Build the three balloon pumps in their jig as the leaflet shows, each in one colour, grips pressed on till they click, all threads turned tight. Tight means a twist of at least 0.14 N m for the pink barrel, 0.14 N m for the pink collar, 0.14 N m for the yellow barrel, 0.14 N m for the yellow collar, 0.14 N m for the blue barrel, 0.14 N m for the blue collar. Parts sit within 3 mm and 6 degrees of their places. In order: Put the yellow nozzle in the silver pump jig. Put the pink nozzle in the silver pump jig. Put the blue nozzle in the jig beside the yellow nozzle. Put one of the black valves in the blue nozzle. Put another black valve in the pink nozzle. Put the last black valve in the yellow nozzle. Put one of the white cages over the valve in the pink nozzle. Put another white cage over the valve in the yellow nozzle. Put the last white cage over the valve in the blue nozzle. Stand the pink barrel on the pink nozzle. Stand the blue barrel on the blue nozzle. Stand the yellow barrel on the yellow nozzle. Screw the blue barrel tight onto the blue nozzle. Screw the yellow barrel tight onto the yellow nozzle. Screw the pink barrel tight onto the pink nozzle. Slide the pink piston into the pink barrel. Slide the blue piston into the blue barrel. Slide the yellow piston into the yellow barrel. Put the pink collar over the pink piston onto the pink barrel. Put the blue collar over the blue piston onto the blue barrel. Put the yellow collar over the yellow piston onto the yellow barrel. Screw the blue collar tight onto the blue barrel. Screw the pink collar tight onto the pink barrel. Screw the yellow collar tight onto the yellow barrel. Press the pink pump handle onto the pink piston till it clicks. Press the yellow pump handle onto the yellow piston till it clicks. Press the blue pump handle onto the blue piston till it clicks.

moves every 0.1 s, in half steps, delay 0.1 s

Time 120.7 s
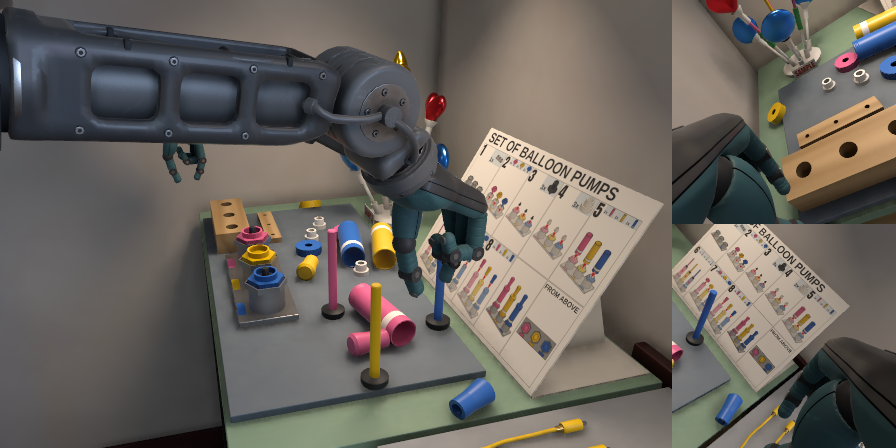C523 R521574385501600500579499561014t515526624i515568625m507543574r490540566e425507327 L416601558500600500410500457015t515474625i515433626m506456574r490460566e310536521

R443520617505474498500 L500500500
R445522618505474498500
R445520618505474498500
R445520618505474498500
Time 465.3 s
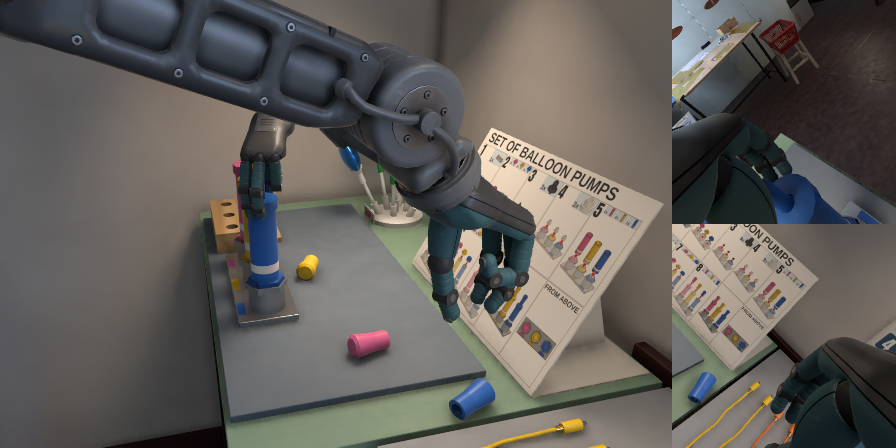C523 R528572368499600499586501551026t515526625i524567626m506568625r490540566e432489324 L469583466500600501503499600059t516491624i524417625m506416625r490459564e412528549

L501500498498392499500
L501500498498394499500
L501500498498392499500
L500500500498390499500
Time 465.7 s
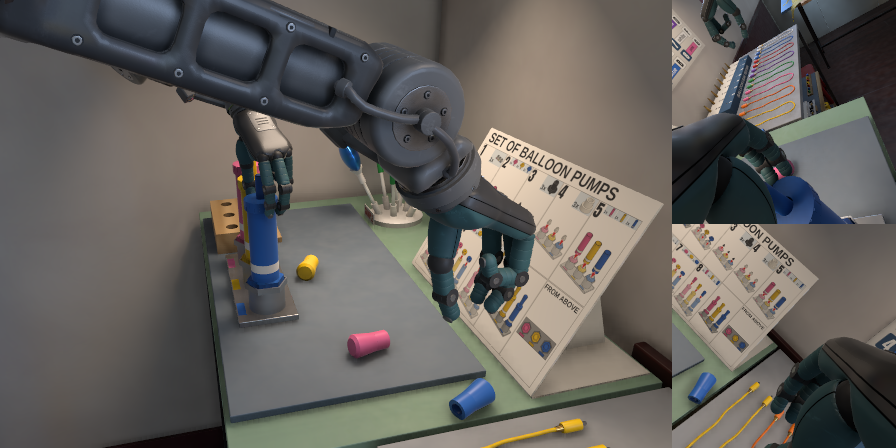C523 R528572368499600499586501551026t515526625i524567626m506568625r490540566e432489324 L469583466499600500427499569059t515490624i524417625m506416625r490460566e395538551

L500500500501388498500
L502500501501398498500
L502500501501414498500
L501500503503444499500
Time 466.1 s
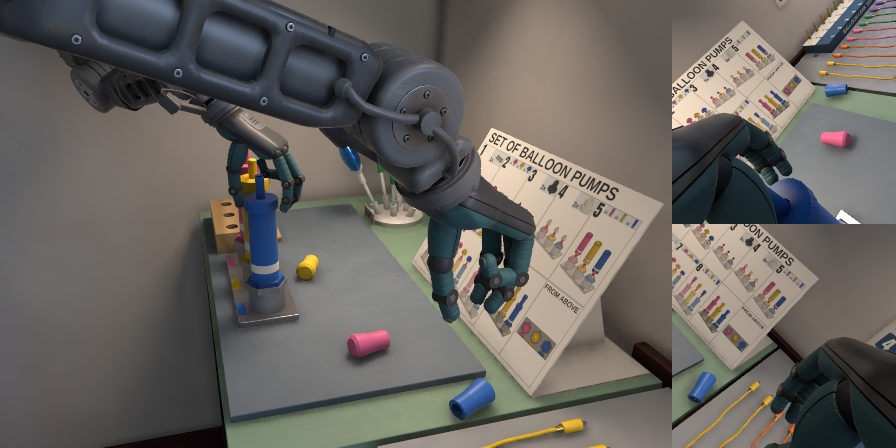C523 R528572368499600499586501551026t515526625i524567626m506568625r490540566e432489324 L469583465500600499400500506058t515490624i524417625m506416625r490460566e386548536

L500500500503474499500
hold
hold
hold
